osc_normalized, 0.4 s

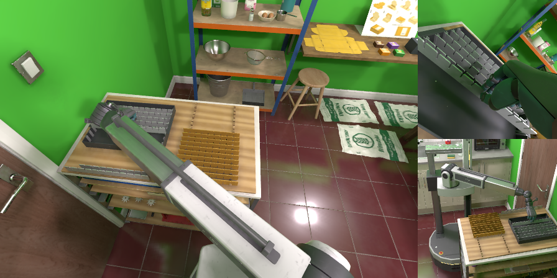R 549 662 958, 3 0 -100, 99 14 3, 0, tips 15 42 122, 24 55 121, 6 54 123, -8 28 64, -17 31 56. Base. Head 10 53. Camera 26 187 1669, 59 11 -80, 18 -98 0

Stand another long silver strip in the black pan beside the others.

[-0.001, -0.009, -0.023, 0.023, 0.002, 0.001, 1.00, 0.000, 0.000, 0.000, 0.000, 0.000, 0.000, 0.000, 0.000, 0.000, 0.000, 0.000, 0.000, 0.000, 0.000, 0.000, 0.000, 0.000, 0.000, 0.000, 0.000]
